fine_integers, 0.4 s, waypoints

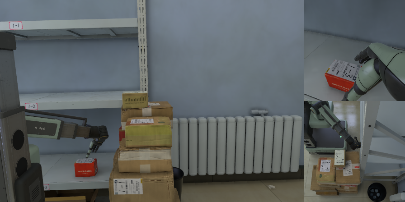R 517 -240 493, 0 50 -87, 100 0 0, 96, tips 15 -12 123, 21 104 125, 4 106 125, -13 107 121. Camera -884 -644 1055, 99 -1 -16, -2 -100 -3
51740,-23975,49274,-19216,-19300,-5182,9600,1473,-1230,12291,2086,10429,12470,390,10613,12523,-1287,10675,12134

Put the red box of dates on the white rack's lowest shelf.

done
